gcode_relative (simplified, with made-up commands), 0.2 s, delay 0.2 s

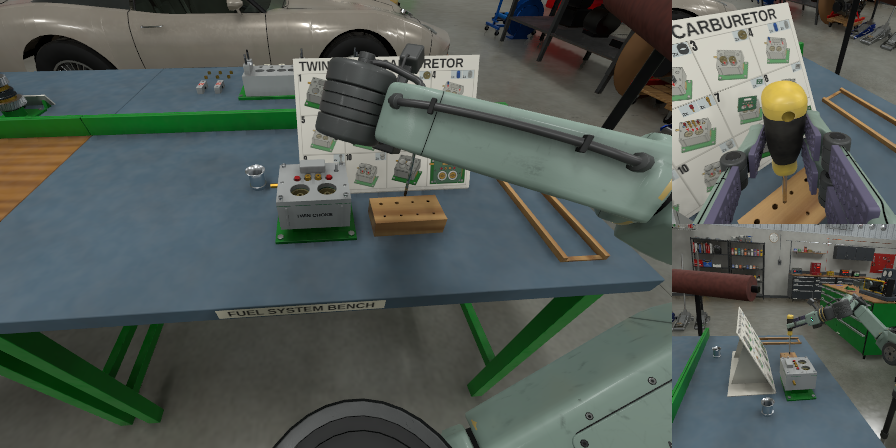R 727 -17 1088, 84 -32 -44, -36 -93 0, 32. Base. Head 13 45. Camera 236 18 1316, 69 15 -70, 22 -98 0

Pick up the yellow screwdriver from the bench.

G91 G1 X-0.4 Y1.6 Z-3.8 A-0.1 B-0.2 C0.3 S21.7
